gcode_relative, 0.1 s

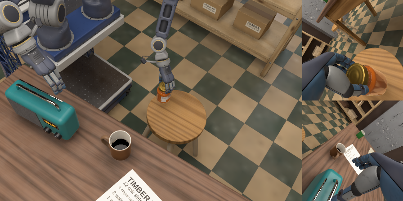R 534 -387 1037, 0 0 -100, 100 0 0, 81, tips 13 -10 103, 18 89 104, 3 90 105, -11 90 102. L 675 81 644, 0 0 -100, -92 40 0, 52, tips 13 -8 105, 18 -73 105, 3 -74 105, -11 -69 102. Camera 1084 -653 1761, -30 47 -83, 78 62 6

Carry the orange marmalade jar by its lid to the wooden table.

T2 G91 G1 X-1.2 Y-11.6 Z20.7 A0.0 B0.0 C-2.5 S37.3
